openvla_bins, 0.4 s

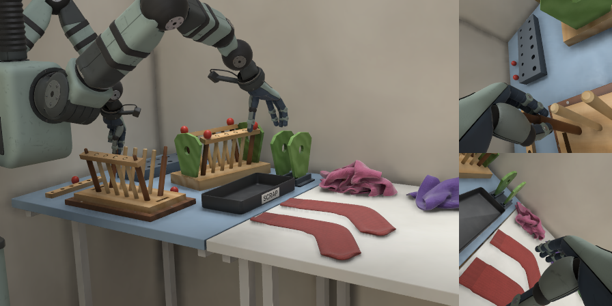R 84 -67 1614, 4 98 21, 72 -17 68, 81, tips 13 -10 103, 18 89 104, 3 90 105, -11 90 102. L -334 -6 1959, -13 99 5, -9 3 -100, 8, tips 13 -26 104, 20 -46 106, 5 -48 106, -8 -36 47. Base. Camera 531, -4 -98 -21

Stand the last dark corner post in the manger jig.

128 128 128 128 128 128 255 128 128 128 128 128 128 128 128 128 128 128 128 128 130 128 128 128 128 0 127 136 130 129 125 129 128 124 130 128 128 128 128 128 128
